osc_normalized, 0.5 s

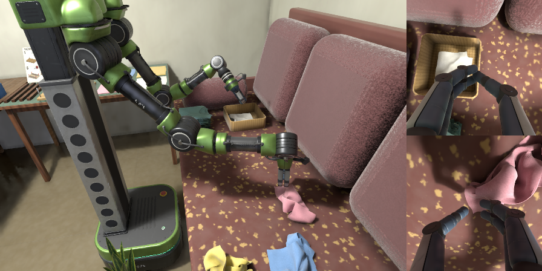R 702 -372 756, 8 -1 -100, -42 -91 -3, 20, tips 0 -19 145, 12 18 147, -12 18 147. L 670 123 881, 52 0 -85, 1 -100 0, 0, tips 0 6 144, 12 -2 146, -12 -2 146. Base. Camera 322 -1043 1454, 9 83 -55, 99 -14 -5

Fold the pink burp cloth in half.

[0.004, -0.001, -0.018, 0.027, 0.036, -0.542, 0.69, 0.000, 0.000, 0.000, 0.000, 0.000, 0.000, 0.000, 0.000, 0.000, 0.000, 0.000, 0.000, 0.000, 0.000, 0.000, 1.00, 0.000, 0.000, 0.000, 0.000, 0.000, 0.000, 0.000, 0.000, 0.000, 0.000, 0.000, 0.000]
